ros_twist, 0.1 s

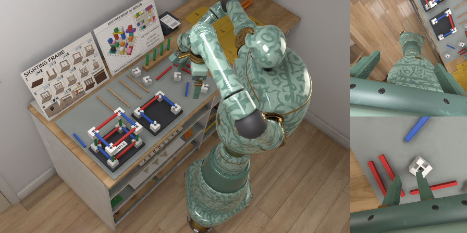R 276 -456 88, 0 1 -100, 70 71 0, 31. L 326 123 674, 0 0 -100, 0 -100 0, 110. Base. Camera 508 889 1612, -10 -55 -83, -100 5 9

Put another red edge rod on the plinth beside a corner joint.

right_twist: {linear: {x: -0.081, y: -0.208, z: -0.030}, angular: {x: 0.02, y: -0.01, z: 0.09}}
right_gripper: {position: 0.031}
left_twist: {linear: {x: 0.000, y: 0.000, z: 0.000}, angular: {x: 0.00, y: 0.00, z: 0.00}}
left_gripper: {position: 0.110}
cmd_vel: {linear: {x: 0.000, y: 0.000}, angular: {z: 0.00}}
